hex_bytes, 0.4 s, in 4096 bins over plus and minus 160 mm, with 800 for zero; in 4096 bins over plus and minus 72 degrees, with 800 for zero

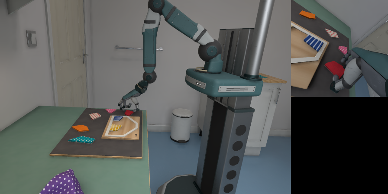R -75 416 1046, 3 100 -9, -97 5 26, 31, tips 16 15 108, 16 79 108, 6 44 74. Base. Camera 434, 1 29 96, 100 -5 0

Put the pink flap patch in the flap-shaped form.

7F9807871800800800AD9800800800800800800800800800800800800
